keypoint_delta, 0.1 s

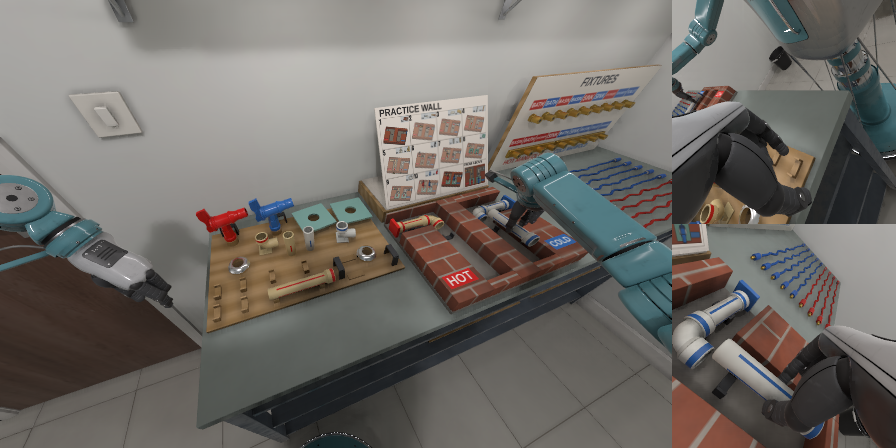R 501 434 453, -1 100 0, 94 0 35, 11, tips 16 29 124, 15 66 125, 7 45 63. L -342 387 209, -1 100 0, -98 -1 19, 29, tips 15 -17 124, 15 -77 125, 6 -44 74. Base. Head 0 43. Camera 510, 0 68 73, 100 0 0

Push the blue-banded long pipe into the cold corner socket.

R500516498510501509490500501t501516495i503484495m500500500 L500500500504500499496500501t500500500i500501500m500500500 B500500500
